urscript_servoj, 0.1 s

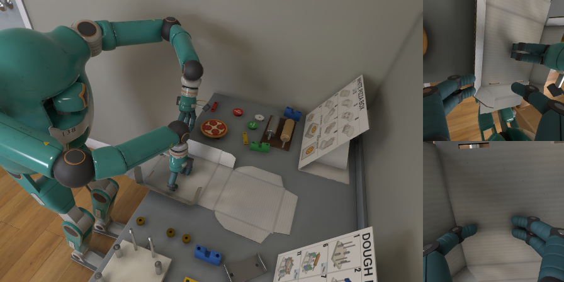R joints 91 23 -74 71 78 -82 -21, 515 28 7, 1 2 -100, 5 100 2, 55, tips 0 -35 133, 12 36 135, -12 38 135. L joints 80 72 -64 109 -81 68 -37, 463 172 101, 1 -36 -93, 2 -93 36, 58, tips 0 38 136, 12 -37 138, -12 -37 137. Torso joints 450. Base. Camera 790 -546 798, -21 70 -68, 94 34 7
servoj([1.5913, 0.3966, -1.2976, 1.2327, 1.3686, -1.4294, -0.3607]) # right
rq_move(144) # right
set_thumb([0.000, -0.035, 0.133]) # right
set_index([0.012, 0.036, 0.135]) # right
set_middle([-0.012, 0.038, 0.135]) # right
servoj([1.3898, 1.2552, -1.1156, 1.9003, -1.4058, 1.1852, -0.6448]) # left
rq_move(138) # left
set_thumb([0.000, 0.038, 0.136]) # left
set_index([0.012, -0.037, 0.138]) # left
set_middle([-0.012, -0.037, 0.137]) # left
set_torso([0.450])
set_base([0.000, 0.000, 0.0000])

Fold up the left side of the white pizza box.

servoj([1.5866, 0.3874, -1.3075, 1.2198, 1.3618, -1.4247, -0.3615]) # right
rq_move(120) # right
set_thumb([0.000, -0.041, 0.135]) # right
set_index([0.012, 0.043, 0.137]) # right
set_middle([-0.012, 0.042, 0.136]) # right
servoj([1.4580, 1.1885, -1.1555, 1.7389, -1.4265, 1.2009, -0.5885]) # left
rq_move(132) # left
set_thumb([0.000, 0.040, 0.139]) # left
set_index([0.012, -0.039, 0.141]) # left
set_middle([-0.012, -0.039, 0.140]) # left
set_torso([0.449])
